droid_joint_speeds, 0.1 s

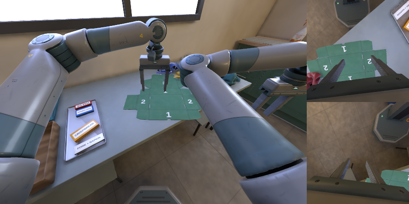R joints 94 -16 74 118 78 101 76, 445 -482 154, -1 -2 -100, 0 100 -2, 64. L joints 104 14 -86 89 -77 98 -103, 592 -4 184, -1 1 -100, 0 100 1, 104. Torso joints 578. Base. Head 0 43. Camera 139 0 508, 73 0 -68, 0 -100 0

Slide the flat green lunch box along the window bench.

[-0.08, -0.30, 0.09, -0.52, 0.19, 0.00, 0.88, 0.56, -0.15, 0.09, -0.10, -0.32, -0.18, -0.07, -0.44, 0.25, -0.003, 0.000, 0.000, 0.00, 0.00, 0.00]
